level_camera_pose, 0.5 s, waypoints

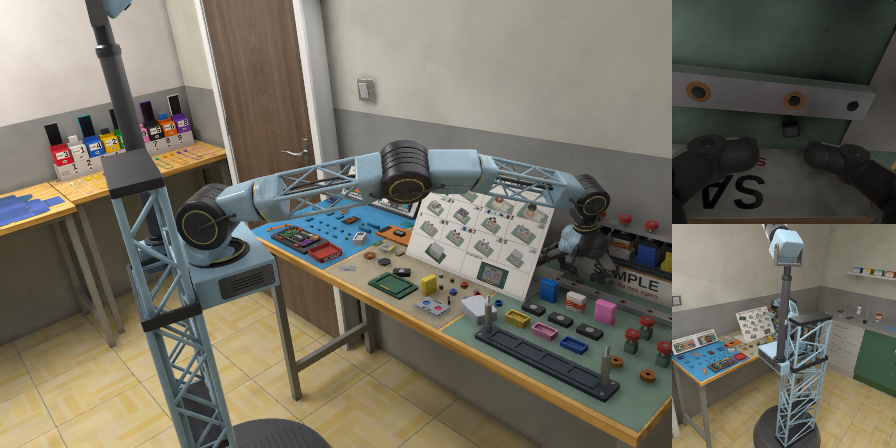R 583 821 1314, 12 96 24, -70 -9 71, 33, tips 0 -31 157, 30 125 157, 0 25 160, -30 122 159. Camera 851, -5 41 91, 99 12 0
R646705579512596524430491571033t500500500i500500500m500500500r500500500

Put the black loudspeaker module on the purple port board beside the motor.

R645706580510597524430490570019t500508501m500494501r500503498
